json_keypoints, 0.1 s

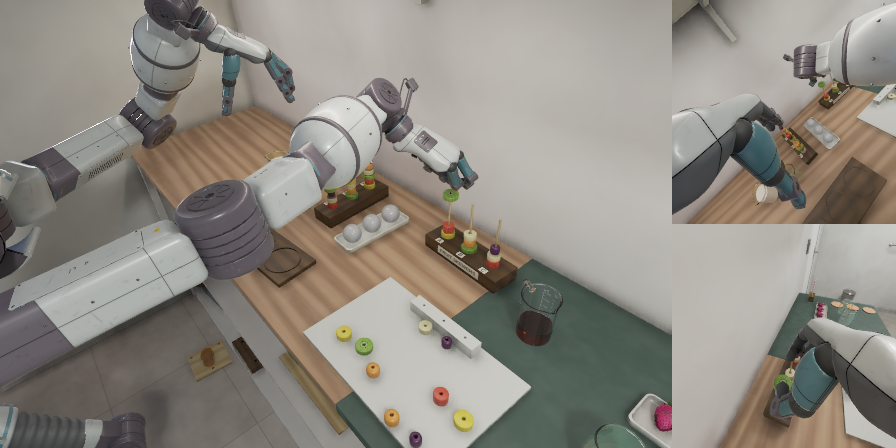R 1056 55 200, 42 17 -89, 32 -95 -3, 26, tips 24 26 133, 25 91 135, 9 54 93. L 689 273 398, 0 0 -100, -100 0 0, 119, tips 21 14 152, 30 -130 154, 6 -130 154. Base. Camera 584 -700 756, 19 78 -60, 94 -32 -11
{"right": {"points": [1005.7, 35.3, 306.9, 1048.2, 77.3, 200.3, 1063.1, 33.5, 199.0], "thumb": [24.2, 25.7, 133.3], "index": [24.8, 90.7, 135.4], "middle": [8.7, 54.0, 92.9]}, "left": {"points": [688.8, 273.4, 517.8, 619.3, 273.5, 397.8, 758.3, 273.5, 397.8], "thumb": [21.5, 13.7, 151.9], "index": [29.9, -129.6, 153.6], "middle": [5.8, -130.1, 154.5]}, "base": [0.0, 0.0, 0.000]}

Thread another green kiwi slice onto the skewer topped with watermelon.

{"right": {"points": [1001.7, 42.3, 308.9, 1050.1, 78.9, 202.8, 1061.9, 34.0, 202.9], "thumb": [24.4, 24.9, 133.2], "middle": [8.7, 54.0, 93.0]}, "left": {"points": [689.0, 273.7, 518.1, 619.5, 273.7, 398.1, 758.5, 273.7, 398.1]}, "base": [0.2, 0.0, 0.000]}
